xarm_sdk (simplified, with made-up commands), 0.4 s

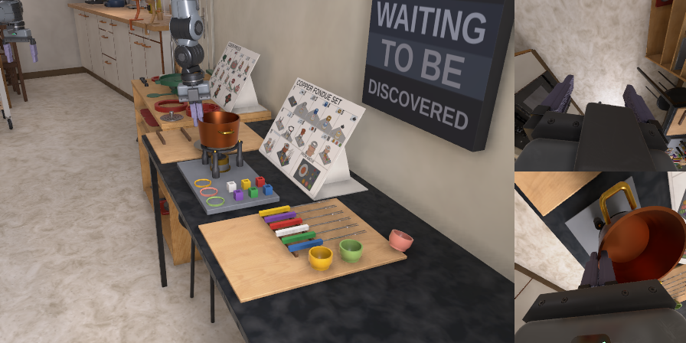R 46 -642 181, 4 -7 -100, 51 -85 8, 6. L 181 350 261, 0 0 -100, 50 -87 0, 94. Base. Camera -1086 -1457 633, 80 43 -41, 47 -88 1
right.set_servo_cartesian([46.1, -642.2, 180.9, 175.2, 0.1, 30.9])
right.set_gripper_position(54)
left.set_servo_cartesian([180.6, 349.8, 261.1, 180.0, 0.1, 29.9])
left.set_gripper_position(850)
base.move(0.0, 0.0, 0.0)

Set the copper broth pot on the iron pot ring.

right.set_servo_cartesian([45.6, -643.2, 170.5, 173.9, 0.2, 31.5])
right.set_gripper_position(1)
left.set_servo_cartesian([180.7, 349.4, 261.0, 179.9, 0.1, 29.9])
